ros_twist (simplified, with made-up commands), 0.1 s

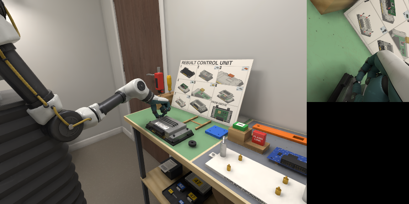R 520 -327 30, 5 -26 -97, 97 -20 11, 0, tips 18 35 106, 19 55 108, 6 43 68, -10 41 61, -22 40 55. Base. Camera -78 -693 356, 78 54 -32, 55 -83 -9

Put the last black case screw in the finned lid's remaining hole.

twist: {linear: {x: 0.000, y: 0.000, z: 0.000}, angular: {x: 0.00, y: 0.00, z: 0.00}}
gripper: {position: 0.002}
thumb: {thumb_x: 0.004, thumb_y: -0.026, thumb_z: 0.006}
index: {index_x: -0.005, index_y: 0.025, index_z: 0.000}
middle: {middle_x: 0.000, middle_y: 0.000, middle_z: 0.000}
ring: {ring_x: 0.000, ring_y: 0.000, ring_z: 0.000}
little: {little_x: 0.000, little_y: 0.000, little_z: 0.000}
cmd_vel: {linear: {x: 0.000, y: 0.000}, angular: {z: 0.00}}
